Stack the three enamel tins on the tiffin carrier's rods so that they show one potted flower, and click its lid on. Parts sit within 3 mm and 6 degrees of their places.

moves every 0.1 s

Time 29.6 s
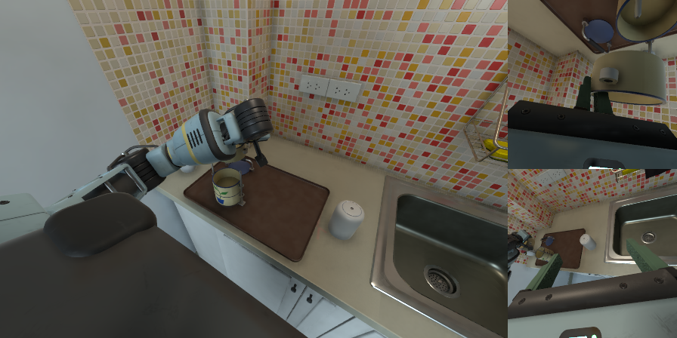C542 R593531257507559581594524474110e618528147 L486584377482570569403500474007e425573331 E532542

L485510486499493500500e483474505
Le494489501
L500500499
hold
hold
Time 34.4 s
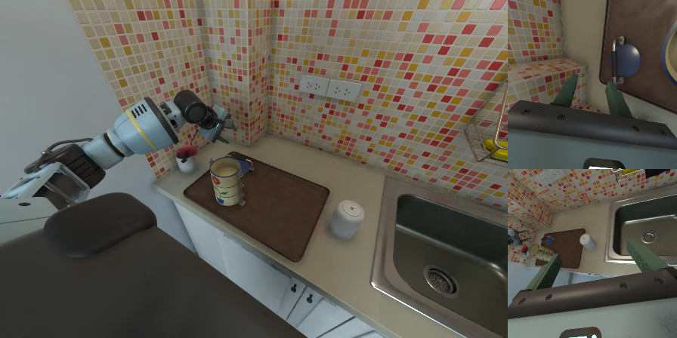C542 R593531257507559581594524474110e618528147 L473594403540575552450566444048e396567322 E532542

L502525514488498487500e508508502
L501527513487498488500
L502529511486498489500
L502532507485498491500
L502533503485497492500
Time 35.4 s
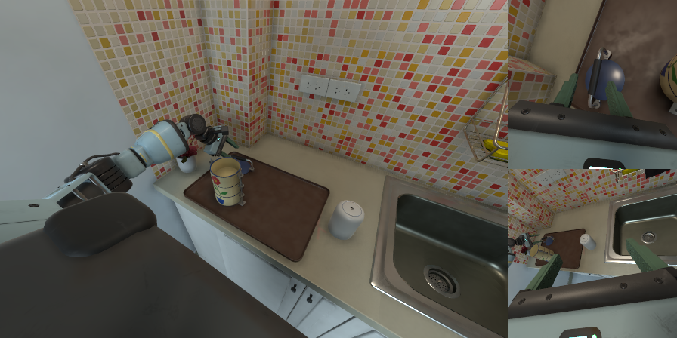C542 R593531257507559581594524474110e618528147 L474618407559576528472551419048e407577324 E532542

hold
L505509502
L510518504
L512522505
L510518506
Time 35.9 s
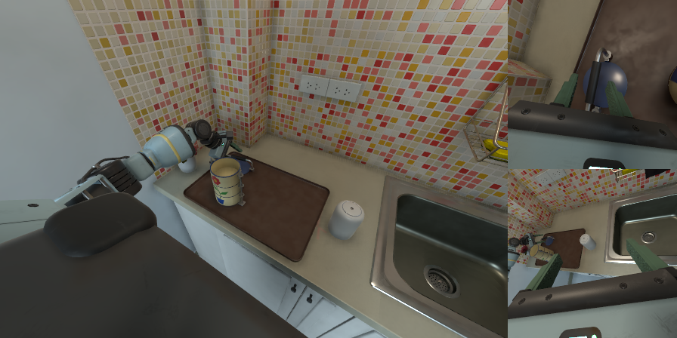C542 R593531257507559581594524474110e618528147 L478626409558576528472551419048e412580325 E532542

L508515505
L506511503
L504506501
hold
hold
L500500500500500500460
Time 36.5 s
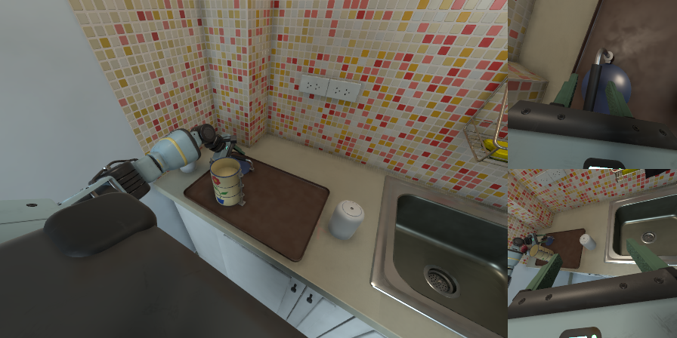C542 R593531257507559581594524474110e618528147 L480629410558576528472551419048e416582325 E532542

L500500500500500500460
L500500500500500500460
L500500500500500500470
hold
hold
L500498500
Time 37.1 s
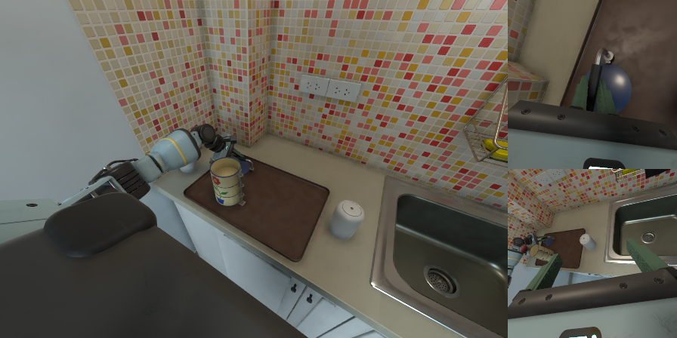C542 R593531257507559581594524474110e618528147 L480629410558576528472551419015e416582325 E532542

L499486500
L499471499
L499458497500501500500e488482504
L499453494500503500500
L498450492500504500500
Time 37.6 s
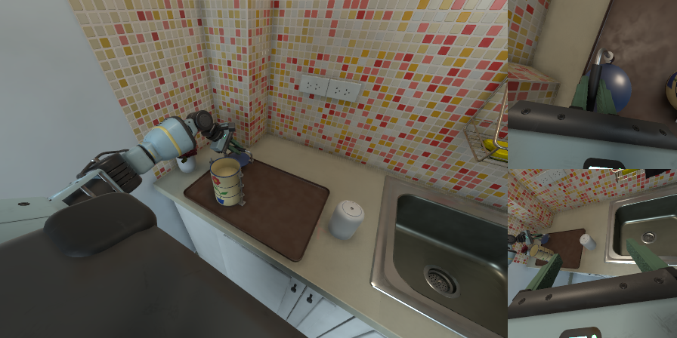C542 R593531257507559581594524474110e618528147 L480614409559576527470551419015e412576327 E532542

L498451489500505500500
L497452485500505500500
L495453480500505500500
L493458473500505500500
L492464467500506500500
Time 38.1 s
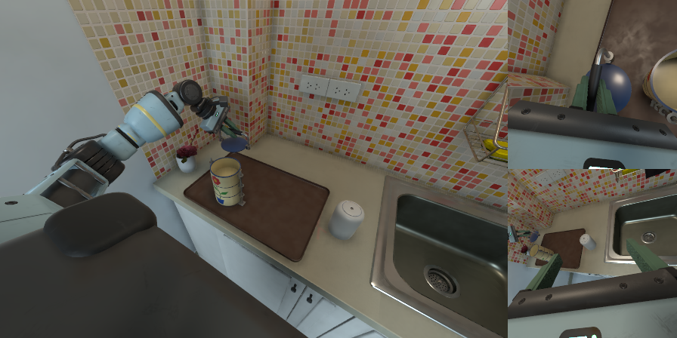C542 R593531257507559581594524474110e618528147 L478589399561577522463551422015e404567326 E532542

L491475460500506500500e469486487
L491485454500505499500
L492497451499505499500
L493504452499505500500
L495508459
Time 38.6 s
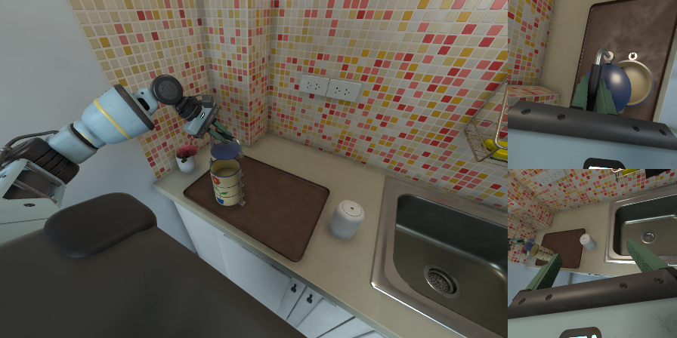C542 R593531257507559581594524474110e618528147 L474582376562576516456551426015e386560316 E532542

L497507470500502500500
L498504484
L499502495
hold
hold
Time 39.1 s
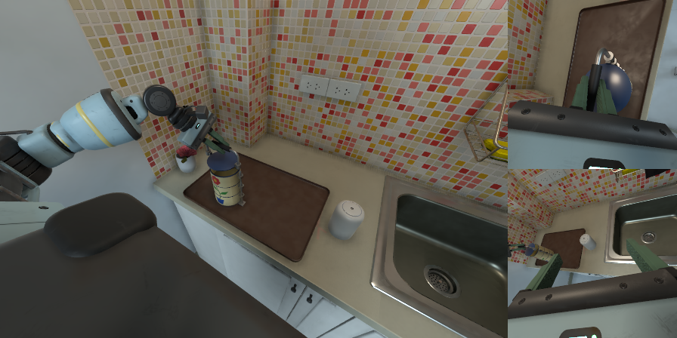C542 R593531257507559581594524474110e618528147 L473584367563577515455551427015e381556312 E532542

hold
hold
hold
L499500501
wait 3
L501500500
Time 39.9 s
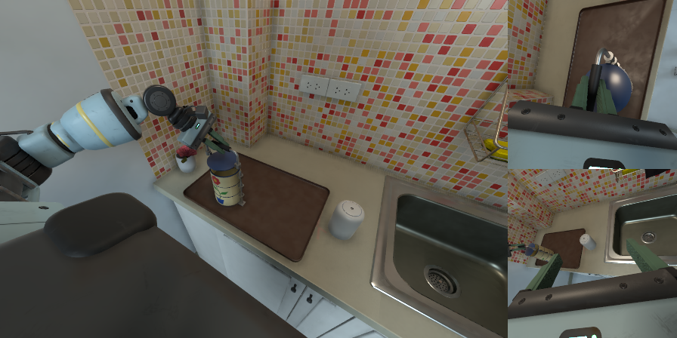C542 R593531257507559581594524474110e618528147 L473584368563576515455551427015e380556312 E532542

L501501500
L502502500
L502503500500500499500
L501504500
L500504500
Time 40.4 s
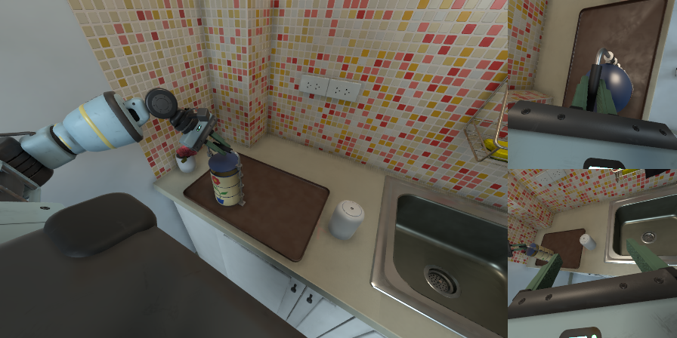C542 R593531257507559581594524474110e618528147 L474586368563576515455552427015e381557312 E532542

L500505500
L500505500
L500505500
L500505500
L500506499
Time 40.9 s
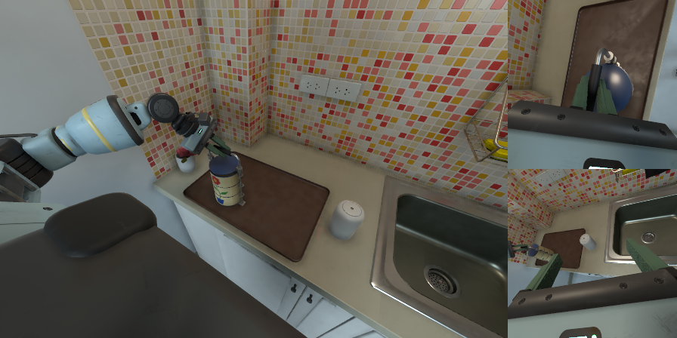C542 R593531257507559581594524474110e618528147 L474588368563576515455552427015e381557311 E532542

L500506499
L500506500
L500506501
L500507501
L500510501
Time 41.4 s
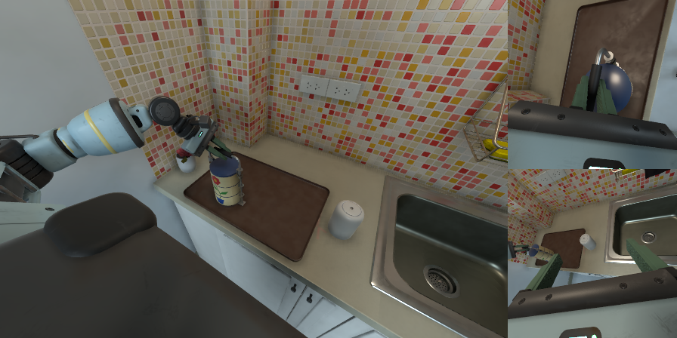C542 R593531257507559581594524474110e618528147 L474590368564576515456552427015e380557312 E532542

L500512501
L499514501499500501500
L499516501
L499518501
L499501501499500500500
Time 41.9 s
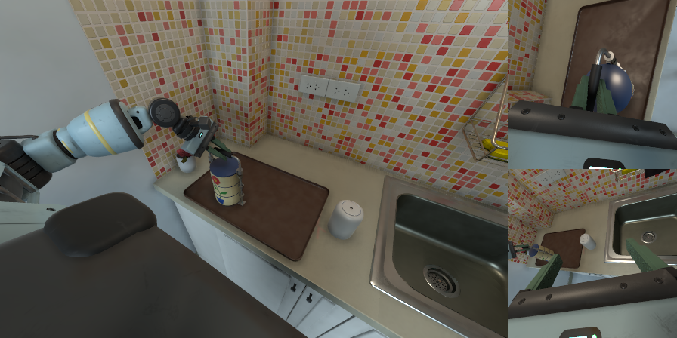C541 R593532257507559581594524474110e618528148 L474590368564575516456553428015e380557312 E532542

hold
R499499502 L500501501499500501500
hold
hold
hold
L499500500499500501500
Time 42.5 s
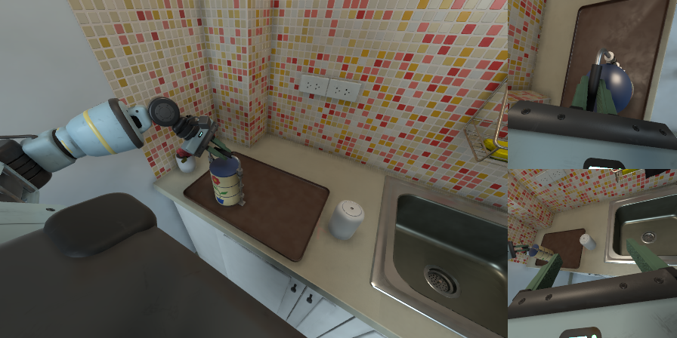C542 R593531257507559581594524474110e618528147 L474590368564575516456553427015e380557311 E532542

L499499500
hold
hold
L500497500
L500496500
hold
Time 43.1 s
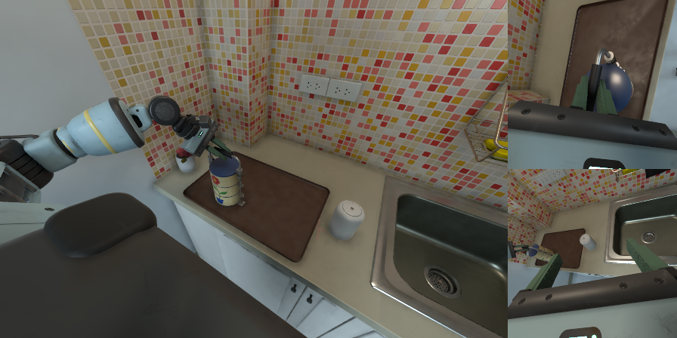C542 R593531257507559581594524474110e618528146 L474590367563576515455551427015e381557311 E532542

hold
L500496500
hold
hold
hold
L500499499
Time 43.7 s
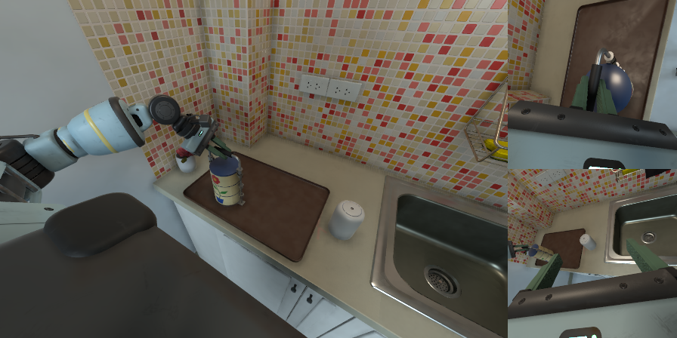C542 R593531257507559581594524474110e618528146 L474590368563576515455551427015e381558311 E532542

hold
hold
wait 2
L500498500500500500527
hold
hold
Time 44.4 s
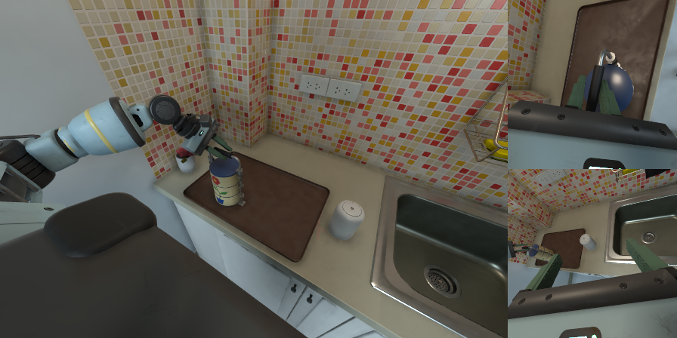C542 R593531257507559581594524474110e618528147 L475589368563576515455552427031e381558312 E532542

L499502499
hold
hold
hold
hold
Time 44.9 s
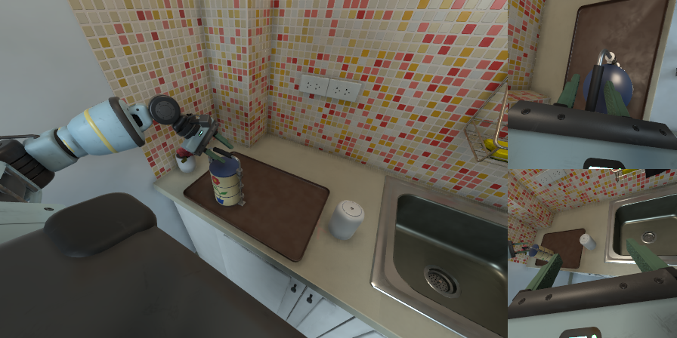C542 R593531257507559581594524474110e618528147 L474589368563576515455551427042e381558312 E532542

L490489497
L479477494
L469471490
L464472487
L467477488499500500500
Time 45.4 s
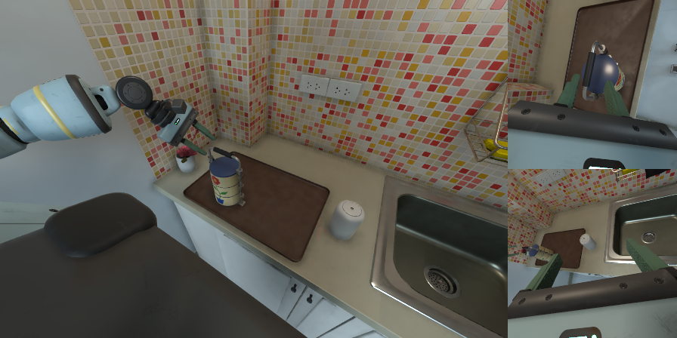C542 R593531257507559581594524474110e618528147 L461577363563576516456552427042e372543303 E532542

L475484490
L487492494
hold
hold
hold
